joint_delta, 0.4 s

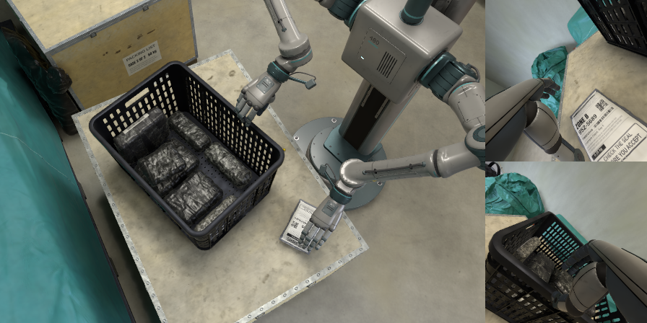R joints 125 49 71 120 41 83 -133, 555 -100 312, 24 -8 -97, 97 9 23, 42, tips 15 19 122, 21 76 123, 4 76 123, -12 77 119, -28 78 107. L joints 127 41 26 115 23 56 -85, 577 228 88, 16 10 -98, -97 -17 -18, 93, tips 15 28 112, 21 -121 107, 4 -123 111, -13 -123 108, -30 -117 85. Torso joints 639. Camera 975 313 1256, -29 -31 -90, -76 65 2

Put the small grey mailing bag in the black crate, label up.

R500500500500500500500501t500500500i500500500m500501500r500499500 L522523468495483348429500t500501500i500500500m500500500r500499500l500500500
